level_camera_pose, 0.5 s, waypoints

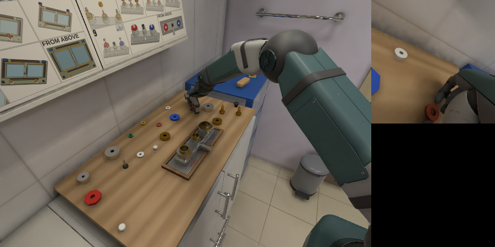R 24 501 761, 0 100 0, -36 0 93, 21, tips 16 22 106, 17 72 107, 6 43 75. Base. Camera 553, -1 61 80, 100 2 0
R506625440500600500464500593021t500500500i500500500m500500500 B500500500

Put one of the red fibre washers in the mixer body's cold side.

R506625440500600500464500593012t501505500i501491500
